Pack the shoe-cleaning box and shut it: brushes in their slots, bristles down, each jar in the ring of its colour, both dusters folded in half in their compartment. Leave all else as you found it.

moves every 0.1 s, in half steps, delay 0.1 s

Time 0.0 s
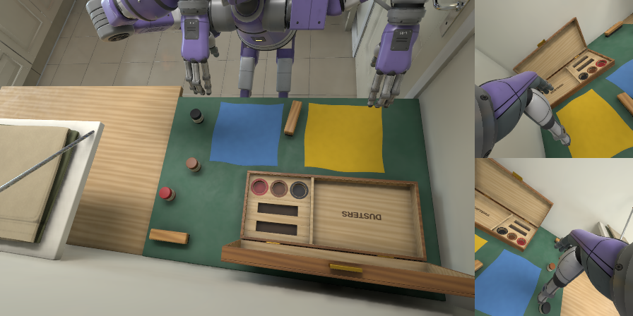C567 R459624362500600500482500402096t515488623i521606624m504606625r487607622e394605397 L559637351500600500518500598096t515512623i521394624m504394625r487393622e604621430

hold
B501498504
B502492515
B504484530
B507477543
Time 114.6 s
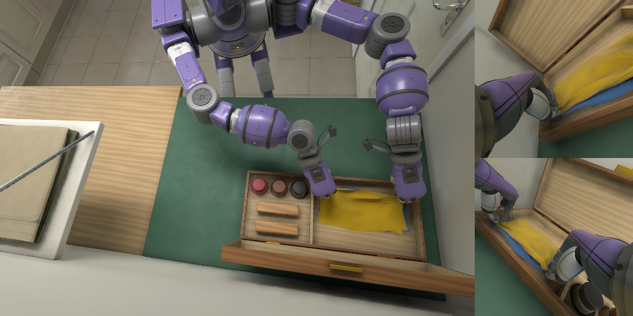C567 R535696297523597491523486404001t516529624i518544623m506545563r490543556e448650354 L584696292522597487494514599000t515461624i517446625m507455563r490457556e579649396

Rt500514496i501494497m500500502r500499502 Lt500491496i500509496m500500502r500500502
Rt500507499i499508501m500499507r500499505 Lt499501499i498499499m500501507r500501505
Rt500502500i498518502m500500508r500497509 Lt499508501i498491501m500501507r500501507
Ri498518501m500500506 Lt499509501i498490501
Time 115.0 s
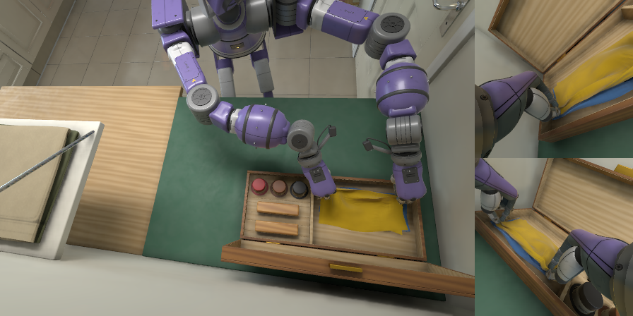C567 R535696297523597491523486404000t515530624i517546624m506544566r490542558e448650354 L584696292522597487494514599000t515461623i517446624m507456565r490458558e579649396

Rt500498501i498514501r500499505 Lr500501505
Ri499505500m500500502r500500502 Li499497500m500500502r500501504
Rt500499500m500500502 Lt500501500
R500496500t500497500i500502501 L500498500t501502500i500498500m500500502
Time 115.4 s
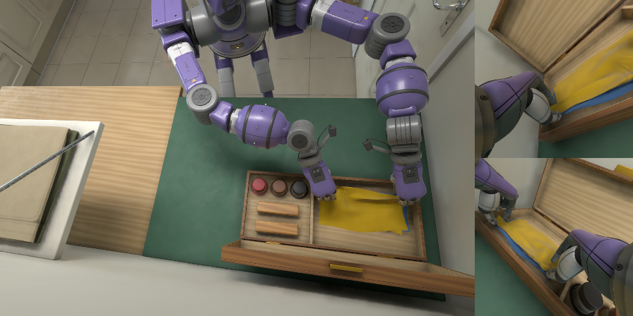C567 R535696297523597491523486404008t515531625i515564625m506544572r490540566e448650354 L584696292522597487494514599008t515470624i515437625m507456571r490459565e579649396

R501478504 L501478504t500503500i500497500m499500502
R502456510t500497500i500502500m500499501 L502452510t500503500
R502436523t500496500i500503500 L505430524t500505500i500495500m500500502e513470518
R499428532 L501420532i500496500m500500501e517464532
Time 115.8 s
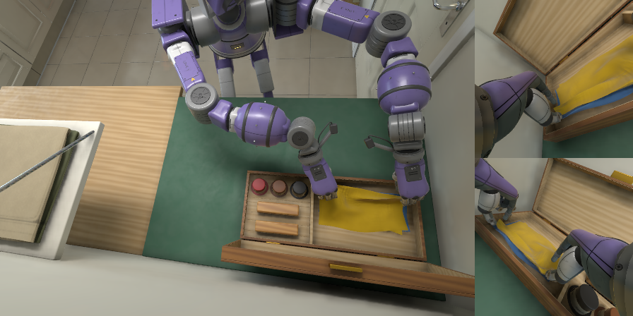C567 R536691298523597491523486404012t515528625i515566626m506544573r490540566e448648354 L585691293522597487494514599012t515472624i515434625m506456573r490460566e579648397

R480432542501498502500 L481416524493504503500
R456444547503498503500 L456418504485508506500
R428468542504498505500t500499500 L436428479479510508500
R410488534503498507500 L427438461475510507500
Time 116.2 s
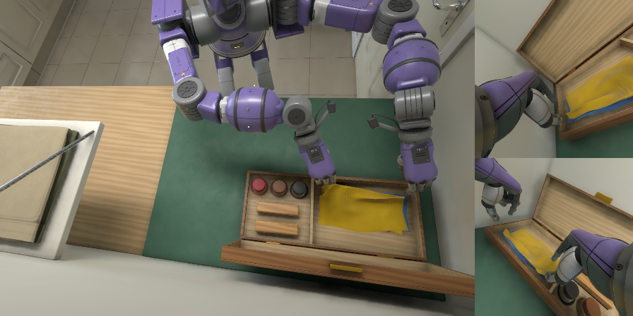C567 R531677307523597492523486404016t515525625i515568626m507543574r490540566e440639352 L580673297519596481496520598017t515476624i515431625m506456574r490460566e582642403

R399498532503498507500 L420442453471510509500
R398500530503498507500 L420444453472510511500e484494474
R398500530505498509500 L420446453474512510500e480492471
R399500532505498509500 L422444453471512509500e478494470
